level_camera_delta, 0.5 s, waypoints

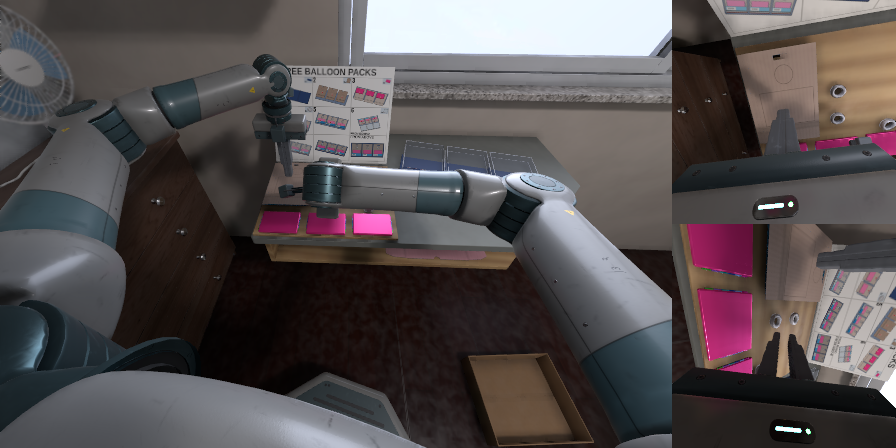R -6 467 510, 6 70 71, 6 -71 70, 16. L -142 464 595, 0 100 -1, 100 0 -4, 0. Base. Head 18 50. Camera 544, 0 77 64, 100 0 0

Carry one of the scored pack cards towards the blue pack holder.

R442530485499495501500 L506547501501500499500 B500500500
